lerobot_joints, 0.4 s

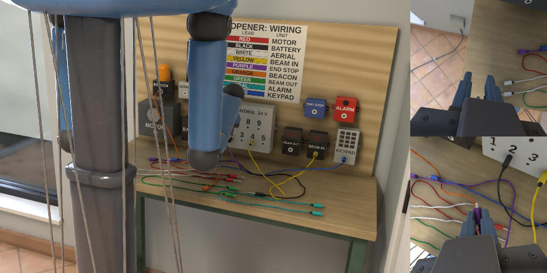R joints -2 -7 125 17 -92 -30, 459 -141 157, 40 30 -87, 59 -81 -1, 13. L joints 26 -16 140 10 -103 -21, 366 311 185, 39 0 -92, 0 -100 0, 26. Torso joints 778. Base. Camera -986 -597 699, 89 32 -34, 35 -94 3
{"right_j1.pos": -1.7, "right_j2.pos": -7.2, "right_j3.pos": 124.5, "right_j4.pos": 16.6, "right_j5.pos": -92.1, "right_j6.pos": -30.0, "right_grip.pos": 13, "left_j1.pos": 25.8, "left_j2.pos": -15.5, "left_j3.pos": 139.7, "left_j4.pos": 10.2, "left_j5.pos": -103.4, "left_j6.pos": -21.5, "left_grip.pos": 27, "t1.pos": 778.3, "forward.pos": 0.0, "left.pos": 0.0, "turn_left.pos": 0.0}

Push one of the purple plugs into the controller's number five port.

{"right_j1.pos": 8.4, "right_j2.pos": -5.0, "right_j3.pos": 119.4, "right_j4.pos": 9.3, "right_j5.pos": -83.4, "right_j6.pos": -15.5, "right_grip.pos": 0, "left_j1.pos": 25.7, "left_j2.pos": -15.5, "left_j3.pos": 139.7, "left_j4.pos": 10.1, "left_j5.pos": -103.4, "left_j6.pos": -21.4, "left_grip.pos": 27, "t1.pos": 778.3, "forward.pos": -0.1, "left.pos": 0.0, "turn_left.pos": 0.0}
